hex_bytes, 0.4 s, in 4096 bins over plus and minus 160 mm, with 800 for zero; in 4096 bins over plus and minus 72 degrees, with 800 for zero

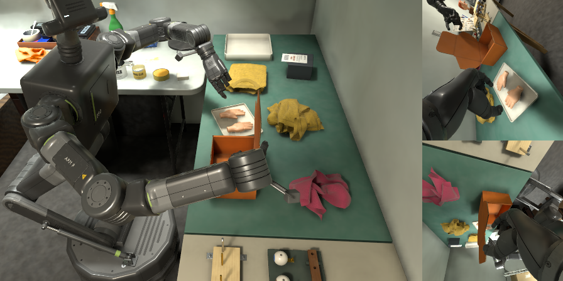R 99 589 601, 38 14 91, -43 90 4, 30, tips 15 15 124, 16 78 125, 6 43 74, -10 41 66, -21 39 60. L 21 706 1067, 43 90 6, -13 0 99, 34, tips 15 -13 124, 15 -81 125, 6 -44 74, -10 -40 66, -21 -39 59. Base. Camera 1609, -2 67 74, 100 3 0

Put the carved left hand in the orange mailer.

800800800800800800ADD8008008008008008008008008008008008008008008008227D991A800800800A3E800800800800800800800800800800800800800800800800800800
